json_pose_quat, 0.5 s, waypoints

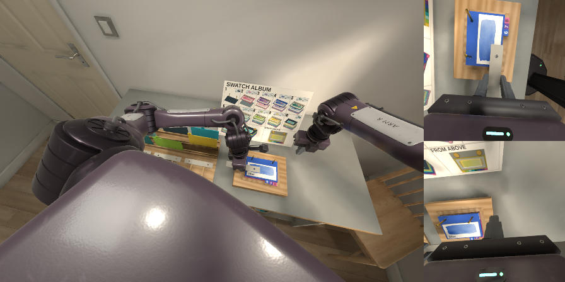R 595 -58 153, 1 0 -100, 45 -89 1, 0. L 398 102 121, 11 -23 -97, -89 -45 0, 26. Base. Head 39 58. Camera 111 44 752, 41 33 -85, 62 -78 0
{"right": {"position": [0.595, -0.058, 0.153], "rotation": [0.002, 0.973, 0.231, 0.003], "gripper": 0.000}, "left": {"position": [0.398, 0.102, 0.121], "rotation": [0.069, 0.844, -0.520, 0.108], "gripper": 0.026}, "base": [0.000, 0.000, 0.000], "head": [0.674, 1.014]}

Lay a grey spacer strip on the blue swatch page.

{"right": {"position": [0.595, -0.059, 0.153]}, "left": {"position": [0.500, 0.050, 0.121], "rotation": [0.070, 0.845, -0.519, 0.110], "gripper": 0.000}}
